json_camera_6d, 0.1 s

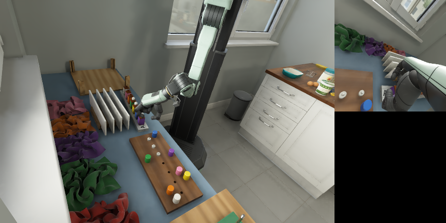R -100 34 947, -21 78 59, -97 -21 -6, 17, tips 22 31 129, 23 83 131, 7 52 89, -13 48 80. Base. Camera 709, 17 -79 -58
{"arm": {"position": [-0.100, 0.034, 0.947], "rotation": [-0.076, 0.586, -0.807, -0.975, -0.214, -0.064], "gripper": 0.017, "thumb": [0.022, 0.031, 0.129], "index": [0.023, 0.083, 0.131], "middle": [0.007, 0.052, 0.089], "ring": [-0.013, 0.048, 0.080]}, "base": [0.000, 0.000, 0.000]}

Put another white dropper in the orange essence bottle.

{"arm": {"position": [-0.074, 0.073, 0.910], "rotation": [-0.204, 0.557, -0.805, -0.956, -0.290, 0.041], "gripper": 0.018, "thumb": [0.022, 0.030, 0.129], "index": [0.023, 0.082, 0.131], "middle": [0.007, 0.053, 0.089], "ring": [-0.013, 0.048, 0.080]}, "base": [0.000, 0.000, 0.000]}
